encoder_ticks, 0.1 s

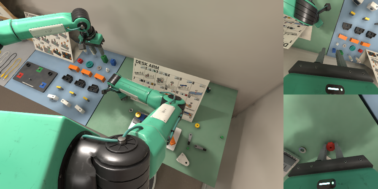R joints 39 18 -79 80 -137 76 -62, 496 -46 19, 0 0 -100, 82 57 0, 26. L joints 85 21 -97 86 -95 81 -125, 622 48 321, 0 0 -100, 19 98 0, 37. Torso joints 870. Base. Camera 89 -326 968, 41 15 -90, 11 -99 -11
2496,2254,1148,2956,493,2912,1347,26,3011,2284,946,3026,972,2969,625,37,870,0,0,2048

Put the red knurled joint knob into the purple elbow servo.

2504,2282,1145,3009,502,2933,1342,0,3011,2284,946,3026,972,2969,626,37,870,0,0,2048
